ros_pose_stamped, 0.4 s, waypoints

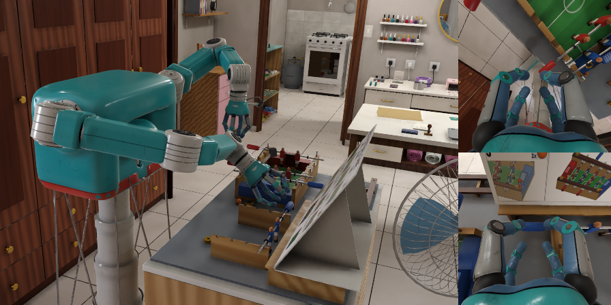R 516 103 99, 79 1 -61, -42 -72 -55, 44, tips 0 -29 123, 28 0 123, 0 29 123, -29 0 123. L 269 358 184, -1 0 -100, 100 3 -1, 27, tips 0 20 123, 20 0 123, 0 -20 123, -20 0 123. Base. Camera 852 -1131 675, -36 87 -33, 92 39 4
right_pose: {position: {x: 0.5159, y: 0.1035, z: 0.0986}, orientation: {x: -0.834, y: 0.332, z: -0.407, w: 0.169}}
right_gripper: {position: 0.0442}
right_thumb: {thumb_x: 0.0000, thumb_y: -0.0290, thumb_z: 0.1231}
right_index: {index_x: 0.0284, index_y: 0.0000, index_z: 0.1232}
right_middle: {middle_x: 0.0000, middle_y: 0.0285, middle_z: 0.1233}
right_ring: {ring_x: -0.0286, ring_y: 0.0000, ring_z: 0.1229}
left_pose: {position: {x: 0.2687, y: 0.3576, z: 0.1838}, orientation: {x: -0.698, y: -0.716, z: 0.002, w: 0.003}}
left_gripper: {position: 0.0268}
left_thumb: {thumb_x: 0.0000, thumb_y: 0.0201, thumb_z: 0.1232}
left_index: {index_x: 0.0203, index_y: 0.0000, index_z: 0.1233}
left_middle: {middle_x: 0.0000, middle_y: -0.0201, middle_z: 0.1228}
left_ring: {ring_x: -0.0205, ring_y: 0.0000, ring_z: 0.1230}
base: {forward: 0.0000, left: 0.0000, turn_left: 0.000}

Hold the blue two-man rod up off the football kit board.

right_pose: {position: {x: 0.5299, y: 0.1069, z: 0.0815}, orientation: {x: -0.824, y: 0.337, z: -0.425, w: 0.164}}
right_gripper: {position: 0.0439}
right_thumb: {thumb_x: 0.0000, thumb_y: -0.0291, thumb_z: 0.1230}
right_index: {index_x: 0.0285, index_y: 0.0000, index_z: 0.1231}
right_middle: {middle_x: 0.0000, middle_y: 0.0284, middle_z: 0.1233}
right_ring: {ring_x: -0.0287, ring_y: 0.0000, ring_z: 0.1228}
left_pose: {position: {x: 0.2688, y: 0.3576, z: 0.1837}, orientation: {x: -0.698, y: -0.716, z: 0.002, w: 0.003}}
left_gripper: {position: 0.0266}
left_thumb: {thumb_x: 0.0000, thumb_y: 0.0198, thumb_z: 0.1232}
left_index: {index_x: 0.0204, index_y: 0.0000, index_z: 0.1232}
left_middle: {middle_x: 0.0000, middle_y: -0.0202, middle_z: 0.1227}
left_ring: {ring_x: -0.0209, ring_y: 0.0000, ring_z: 0.1236}
base: {forward: 0.0001, left: 0.0000, turn_left: 0.000}
